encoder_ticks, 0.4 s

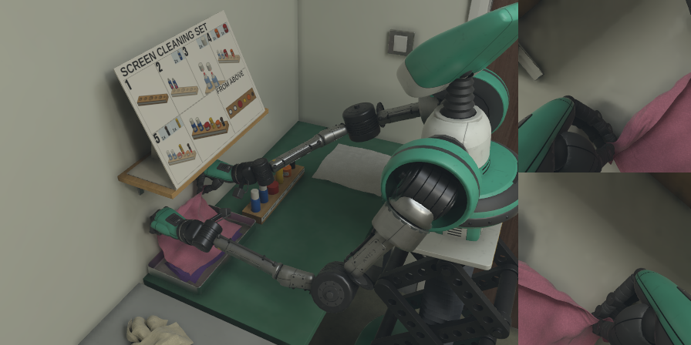R joints 75 -6 -90 51 -4 -50 91, 692 140 140, 59 8 -81, 80 10 59, 0, tips 15 40 125, 24 47 125, 6 47 126, -10 43 56, -22 41 51. L joints 30 27 -5 77 47 -30 -20, 695 327 124, 59 -10 -80, -80 11 -60, 0, tips 16 -45 122, 24 -57 125, 6 -55 123, -10 -43 56, -22 -42 51. Torso joints 282. Base. Camera -90 1070 1029, 43 -70 -57, -87 -49 -5
2903,1979,1020,2628,2003,1481,3081,0,15,40,125,24,47,125,6,47,126,-10,43,56,-22,41,51,2391,2351,1994,2925,2580,1709,1821,0,16,-45,122,24,-57,125,6,-55,123,-10,-43,56,-22,-42,51,282,0,0,2048

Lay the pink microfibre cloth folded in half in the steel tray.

2890,1956,991,2574,1985,1510,3124,0,18,65,115,20,37,120,4,38,119,-10,43,56,-21,41,52,2390,2349,1979,2890,2612,1746,1786,0,17,-58,116,21,-48,122,5,-49,121,-11,-43,56,-21,-41,51,282,0,0,2048
